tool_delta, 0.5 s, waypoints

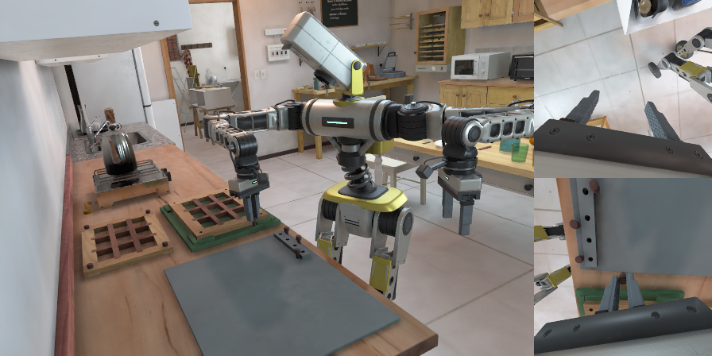R -84 446 1011, 0 100 -1, -73 0 -68, 14. L 394 411 800, 0 100 0, 4 0 100, 80. Base. Camera 544, -3 32 95, 100 10 0

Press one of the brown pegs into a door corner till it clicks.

R375574501500500500486 L500500500500500500500
